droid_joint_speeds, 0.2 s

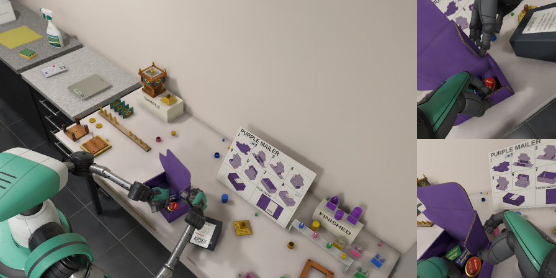R joints 45 37 -30 88 78 -53 31, 605 -108 970, -6 78 -62, 100 8 0, 42, tips 13 18 124, 23 75 126, 6 75 125, -10 40 66, -22 40 59. L joints 66 15 -73 99 27 -92 74, 500 -54 902, -1 -1 -100, -100 -3 1, 0, tips 16 -40 124, 25 -52 125, 7 -52 125, -10 -43 56, -22 -42 51. Torso joints 261. Base. Camera 48 -853 2267, 46 53 -71, 79 -62 5

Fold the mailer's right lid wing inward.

[0.12, -0.08, -0.06, 0.02, -0.11, -0.05, 0.18, 0.79, 0.005, 0.104, -0.031, -0.005, -0.054, -0.015, 0.000, -0.051, -0.019, 0.000, 0.000, -0.005, 0.001, 0.000, -0.007, 0.00, 0.00, 0.00, 0.00, 0.00, 0.00, 0.00, 1.00, 0.000, 0.000, 0.000, 0.000, 0.000, 0.000, 0.000, 0.000, 0.000, 0.000, 0.000, 0.000, 0.000, 0.000, 0.000, 0.000, 0.000, 0.000, 0.00]
